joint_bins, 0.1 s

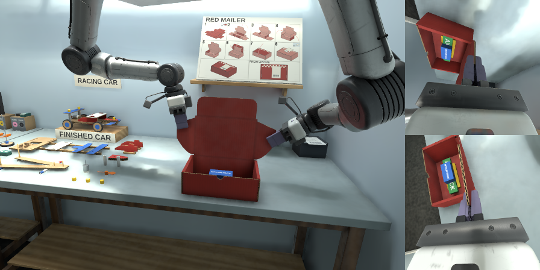R joints 5 28 -27 85 83 -77 86, 363 -163 153, -19 78 -59, 97 23 -2, 2. L joints 15 42 -72 124 24 -74 15, 249 124 186, 10 -20 -97, 86 51 -2, 2. Torso joints 625. Base. Camera -441 -358 395, 83 48 -28, 51 -86 4

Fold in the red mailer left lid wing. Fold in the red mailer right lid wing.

113 128 136 141 122 147 143 1 120 123 132 130 117 121 151 0 128 128 128 128
